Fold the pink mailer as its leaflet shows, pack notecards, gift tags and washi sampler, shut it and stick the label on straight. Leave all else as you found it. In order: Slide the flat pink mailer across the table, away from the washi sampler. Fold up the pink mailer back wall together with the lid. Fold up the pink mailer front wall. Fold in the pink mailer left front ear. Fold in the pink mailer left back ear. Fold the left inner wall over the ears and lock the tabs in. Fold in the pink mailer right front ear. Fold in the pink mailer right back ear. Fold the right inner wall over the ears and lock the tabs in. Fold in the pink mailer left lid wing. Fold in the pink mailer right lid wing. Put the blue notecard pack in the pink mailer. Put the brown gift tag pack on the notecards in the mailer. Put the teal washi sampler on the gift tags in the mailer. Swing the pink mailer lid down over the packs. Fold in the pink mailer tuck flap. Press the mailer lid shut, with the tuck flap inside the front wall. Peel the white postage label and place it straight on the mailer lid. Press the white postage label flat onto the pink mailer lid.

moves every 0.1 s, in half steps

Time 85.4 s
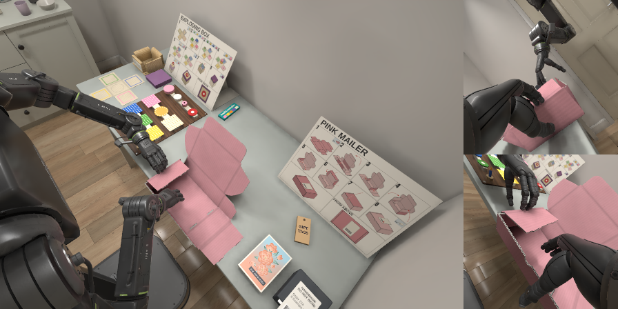C555 R453692324495600494546508589080t512489603i518589604m504591606r490590602l477585587e451657232 L437697363536580452445559559042t513488605i518434605m503431605r490433602l477431592e356629391

R534382530523504485500
R547398543533506478500l500501499 Lm501524493
R557414554538510472500 Lm501524493
R566424560540510472500t500501500 Li499499501
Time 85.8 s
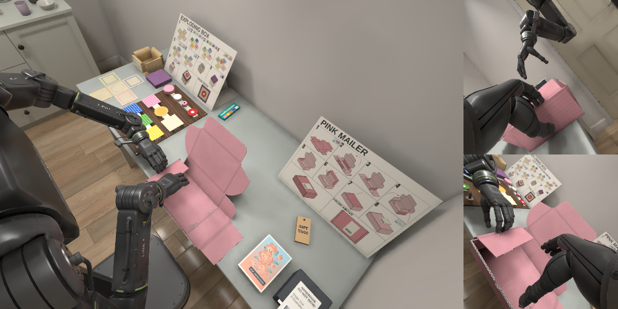C555 R460673331505599510548489587080t512489603i518589604m503590606r490590602l477586587e450658236 L437697363536580453445559559042t513488605i518434605m504433604r490433602l477431592e356629391

R572428569540510472500
R579432577531508478500 Lm500524494
R583436583523508483500
R582442589515506489500
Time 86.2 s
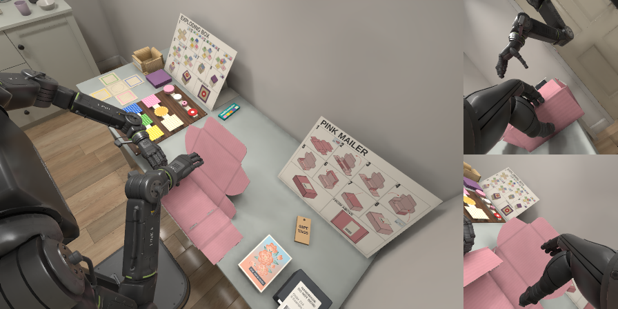C555 R473662344518594528550467580080t513490603i518589604m503590606r490590602l477585587e454659244 L437696363536580452445559559041t513488605i517434606m503433605r490433602l477431592e356629391

R582446595510506493500e552492603
R580452599e555484608
R582458601504504498500e555476606 Lm501525493
R582476597e568466591 Li500498500
